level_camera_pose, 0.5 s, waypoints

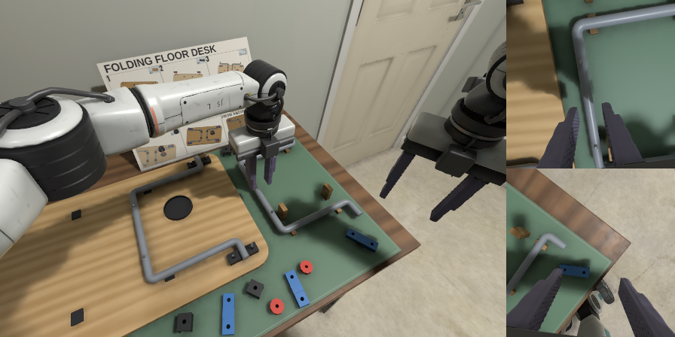R 296 377 257, 0 100 1, 82 0 -57, 78. L 17 461 374, 0 100 0, 90 0 44, 32. Base. Camera 540, 0 74 67, 100 0 0
R574594314500600501582500443078 L504615344500600500590500544032 B500500500

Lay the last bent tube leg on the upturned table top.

L504625343500600500589500545032
